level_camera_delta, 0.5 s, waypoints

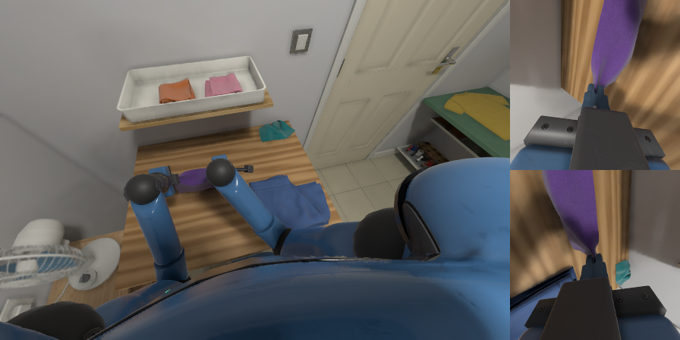R -126 557 373, -16 79 59, -21 -61 76, 5. L -311 554 325, -16 79 60, 21 62 -76, 4. Base. Camera 1505, 0 84 55, 100 0 0

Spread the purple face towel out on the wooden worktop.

R501500500500500500498 L500500500500500500498 B500500500
